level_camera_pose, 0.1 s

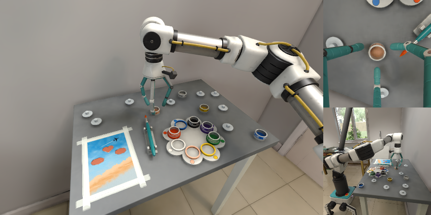R -24 404 522, 0 100 0, -92 0 -40, 63, tips 0 -38 199, 33 19 199, -33 19 199. Base. Camera 441, 1 62 79, 100 -1 0
R494601380500600500408500460063t500500500i500500500m500500500 B500500500

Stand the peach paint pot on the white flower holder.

R494603380500600500408500460061t500502501i498499501m502499501
